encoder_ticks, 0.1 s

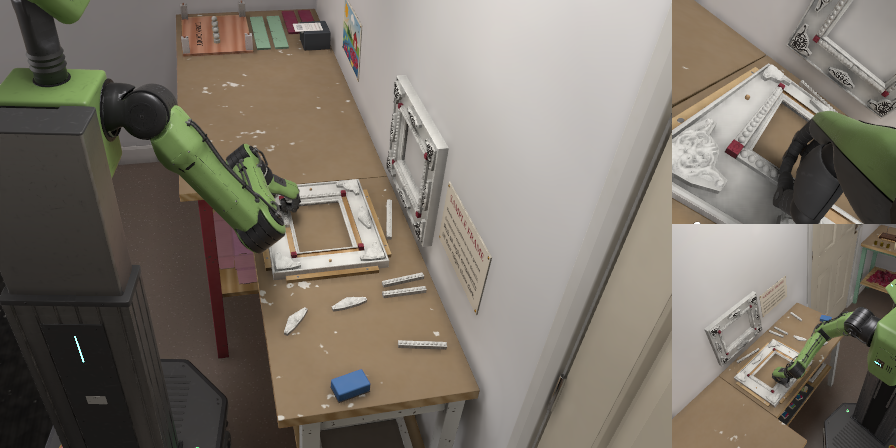R joints -19 40 117 -96 94, 325 -423 27, 0 -1 -100, 19 -98 1, 0, tips 17 40 105, 20 51 106, 7 44 71, -10 40 63. Torso joints 726. Base. Camera -1088 -513 1171, 77 -3 -64, -1 -100 3
1831,2503,3382,959,3113,0,17,40,105,20,51,106,7,44,71,-10,40,63,726,0,0,2048

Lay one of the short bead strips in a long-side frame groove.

1860,2520,3414,881,3139,8,17,30,107,18,64,108,7,44,73,-10,40,66,726,0,0,2048
